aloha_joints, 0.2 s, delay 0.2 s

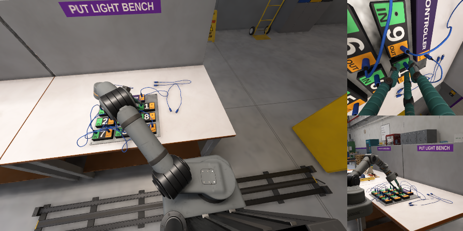R joints -82 48 54 69 -56 64 99, 588 320 57, 41 -34 -85, 82 54 18, 29. Torso joints 694. Base. Head -8 55. Camera 11 159 709, 57 -8 -82, -14 -99 0
[-1.431, 0.829, 0.940, 1.201, -0.980, 1.119, 1.727, 0.23, 0.694, 0.000, 0.000, 0.000, -0.140, 0.960]

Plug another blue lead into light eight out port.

[-1.323, 0.736, 0.792, 1.194, -0.901, 1.297, 1.446, 0.23, 0.694, 0.000, 0.000, 0.000, -0.142, 0.960]
